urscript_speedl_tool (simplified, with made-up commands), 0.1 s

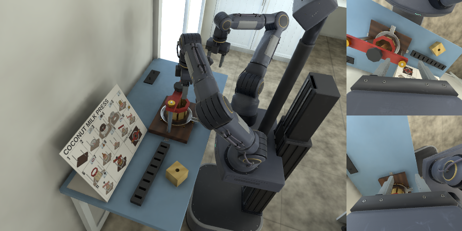R 266 736 1117, 1 100 0, 87 -1 -49, 59. L 94 694 834, 0 100 -1, 0 -1 -100, 77. Base. Camera 1005, 5 72 70, 100 -7 0

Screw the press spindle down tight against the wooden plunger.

right: speedl(in_tool([0.000, 0.000, 0.000, 0.00, 0.00, 0.00]), a=5)
right: rq_move(119)
left: speedl(in_tool([-0.010, 0.162, -0.043, 0.01, 0.00, -1.22]), a=5)
left: rq_move(77)
set_base([0.000, 0.000, 0.00])
